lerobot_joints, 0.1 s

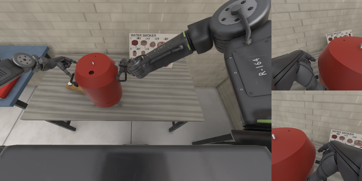R joints 104 8 -132 101 23 -37 159, 528 98 353, 3 59 -81, 100 -4 1, 59, tips 12 -9 104, 13 88 104, 5 36 62, -8 34 55, -18 32 50. L joints 55 75 -70 88 119 -35 0, 539 354 353, -2 -58 -81, -100 3 0, 60, tips 13 10 103, 13 -88 104, 5 -37 63, -8 -33 56, -18 -33 50. Torso joints 862. Base. Head 0 59. Camera 122 2 816, 51 0 -86, 0 -100 0
{"right_j1.pos": 103.9, "right_j2.pos": 8.2, "right_j3.pos": -131.8, "right_j4.pos": 101.3, "right_j5.pos": 23.2, "right_j6.pos": -37.0, "right_j7.pos": 158.7, "right_grip.pos": 73, "right_thumb_x.pos": 12.3, "right_thumb_y.pos": -9.4, "right_thumb_z.pos": 103.5, "right_index_x.pos": 12.5, "right_index_y.pos": 87.9, "right_index_z.pos": 104.0, "right_middle_x.pos": 5.0, "right_middle_y.pos": 36.5, "right_middle_z.pos": 62.1, "right_ring_x.pos": -8.3, "right_ring_y.pos": 34.3, "right_ring_z.pos": 55.4, "right_little_x.pos": -17.6, "right_little_y.pos": 32.5, "right_little_z.pos": 50.2, "left_j1.pos": 54.6, "left_j2.pos": 75.0, "left_j3.pos": -69.8, "left_j4.pos": 87.8, "left_j5.pos": 118.5, "left_j6.pos": -35.0, "left_j7.pos": 0.1, "left_grip.pos": 74, "left_thumb_x.pos": 12.9, "left_thumb_y.pos": 10.0, "left_thumb_z.pos": 103.4, "left_index_x.pos": 13.2, "left_index_y.pos": -88.1, "left_index_z.pos": 104.2, "left_middle_x.pos": 4.9, "left_middle_y.pos": -36.9, "left_middle_z.pos": 62.7, "left_ring_x.pos": -8.4, "left_ring_y.pos": -33.4, "left_ring_z.pos": 56.1, "left_little_x.pos": -18.1, "left_little_y.pos": -33.1, "left_little_z.pos": 49.9, "t1.pos": 861.6, "forward.pos": 0.0, "left.pos": 0.0, "turn_left.pos": 0.0, "pan.pos": 0.1, "tilt.pos": 59.0}

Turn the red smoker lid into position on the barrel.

{"right_j1.pos": 103.3, "right_j2.pos": 5.7, "right_j3.pos": -129.5, "right_j4.pos": 106.3, "right_j5.pos": 27.7, "right_j6.pos": -51.4, "right_j7.pos": 163.5, "right_grip.pos": 73, "right_thumb_x.pos": 12.4, "right_thumb_y.pos": -9.5, "right_thumb_z.pos": 103.9, "right_index_x.pos": 12.5, "right_index_y.pos": 88.2, "right_index_z.pos": 104.8, "right_middle_x.pos": 5.0, "right_middle_y.pos": 36.5, "right_middle_z.pos": 62.2, "right_ring_x.pos": -8.4, "right_ring_y.pos": 34.4, "right_ring_z.pos": 55.4, "right_little_x.pos": -17.4, "right_little_y.pos": 32.5, "right_little_z.pos": 50.2, "left_j1.pos": 55.9, "left_j2.pos": 67.2, "left_j3.pos": -66.3, "left_j4.pos": 75.3, "left_j5.pos": 124.5, "left_j6.pos": -47.3, "left_j7.pos": -14.2, "left_grip.pos": 74, "left_thumb_x.pos": 12.9, "left_thumb_y.pos": 10.0, "left_thumb_z.pos": 103.5, "left_index_x.pos": 13.2, "left_index_y.pos": -88.0, "left_index_z.pos": 104.2, "left_middle_x.pos": 4.9, "left_middle_y.pos": -36.4, "left_middle_z.pos": 62.7, "left_ring_x.pos": -8.4, "left_ring_y.pos": -33.4, "left_ring_z.pos": 56.0, "left_little_x.pos": -18.0, "left_little_y.pos": -33.2, "left_little_z.pos": 49.9, "t1.pos": 861.6, "forward.pos": 0.0, "left.pos": 0.1, "turn_left.pos": 0.0, "pan.pos": -0.1, "tilt.pos": 59.1}
